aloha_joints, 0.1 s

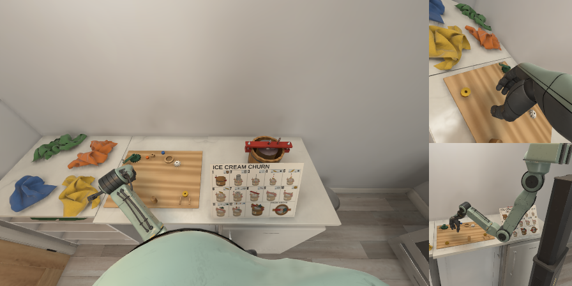R joints -21 14 105 -13 -84 18, 623 184 127, 0 -1 -100, 100 1 0, 42, tips 20 25 148, 31 87 150, 8 86 150, -14 48 79. Torso joints 804. Base. Head -25 49. Camera 101 -34 872, 60 -28 -75, -43 -90 0
[-0.374, 0.243, 1.836, -0.222, -1.468, 0.311, 0.36, 0.020, 0.025, 0.148, 0.031, 0.087, 0.150, 0.008, 0.086, 0.150, -0.014, 0.048, 0.079, 0.804, 0.000, 0.000, 0.000, -0.443, 0.849]

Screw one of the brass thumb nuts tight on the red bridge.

[-0.458, 0.286, 1.743, -0.241, -1.426, 0.367, 0.37, 0.020, 0.026, 0.148, 0.031, 0.087, 0.150, 0.008, 0.086, 0.150, -0.013, 0.048, 0.079, 0.804, 0.000, 0.000, 0.000, -0.442, 0.849]
